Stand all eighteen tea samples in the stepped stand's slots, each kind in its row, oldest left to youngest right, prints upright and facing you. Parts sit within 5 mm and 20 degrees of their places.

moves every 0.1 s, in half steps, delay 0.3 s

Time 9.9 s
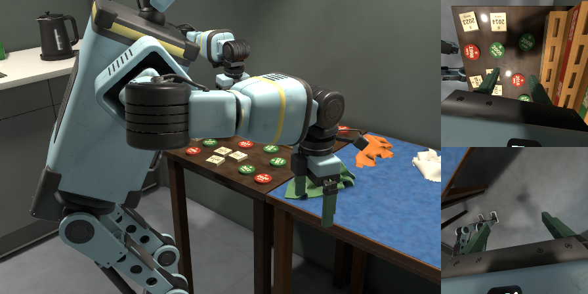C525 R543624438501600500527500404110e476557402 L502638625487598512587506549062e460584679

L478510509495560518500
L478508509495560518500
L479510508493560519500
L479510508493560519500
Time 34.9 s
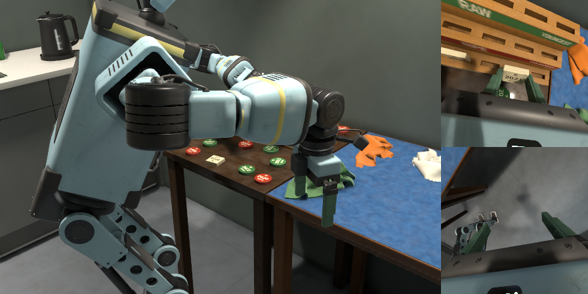C525 R543624438501600500527500404110e476557402 L550649612550579536570488429047e482599659

L505512504
hold
hold
hold
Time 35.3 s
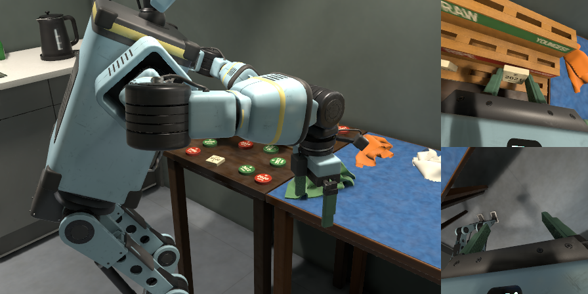C525 R543624438501600500527500404110e476557402 L557653614555573541569488429047e484601656

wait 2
L500512500
L499520498502498499500
L497520499
L499512503
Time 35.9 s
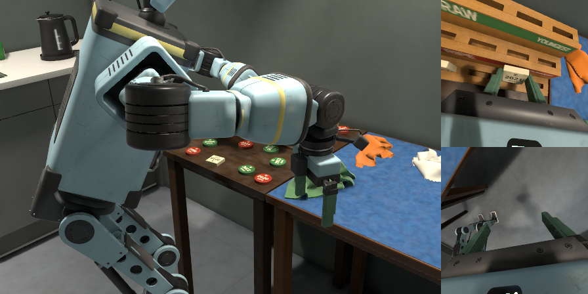C525 R543624438501600500527500404110e476557402 L557653615555573541569488429047e484601656

L500508504
L499508506
L498510504510498496500
L498514501519498493500
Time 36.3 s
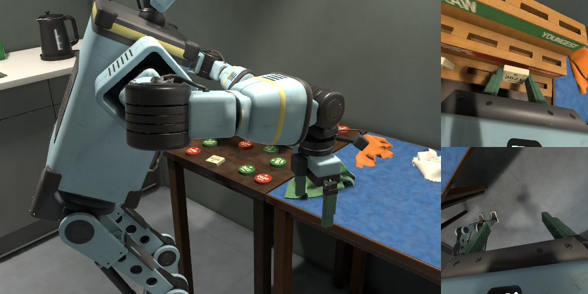C525 R543624438501600500527500404110e476557402 L557657615555572542569488429047e484603655

L498514497526496493500
L498516494526498493500
L498514494523498492500
L498508494519498493500
